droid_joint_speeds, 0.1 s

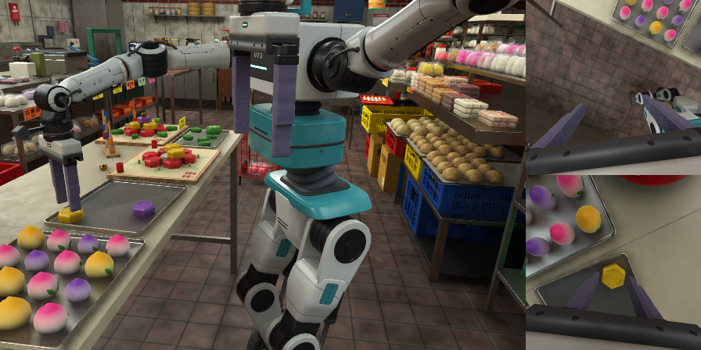R joints 88 7 -110 42 -75 75 10, 611 -111 52, 0 0 -100, 41 -91 0, 62. L joints 9 117 8 113 122 -95 25, 325 408 323, 0 0 -100, 0 -100 0, 128. Torso joints 376. Base. Camera 562 933 467, -40 -85 -34, -91 41 2

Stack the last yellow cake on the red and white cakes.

[0.00, 0.01, 0.00, 0.01, 0.00, 0.00, 0.00, 0.51, 0.00, 0.00, 0.00, 0.00, 0.00, 0.00, 0.01, 0.00, 0.000, 0.000, 0.000, 0.00]
